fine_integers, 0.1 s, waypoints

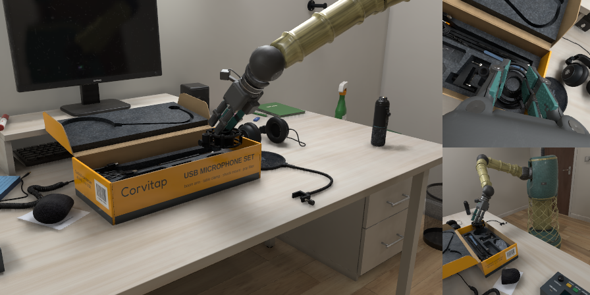R 897 -543 162, 51 -39 -77, -61 -80 0, 34. Camera 769 669 496, 10 -94 -32, -99 -11 0
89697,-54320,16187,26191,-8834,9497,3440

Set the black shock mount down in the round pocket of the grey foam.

89663,-54377,14306,26141,-8850,9516,44
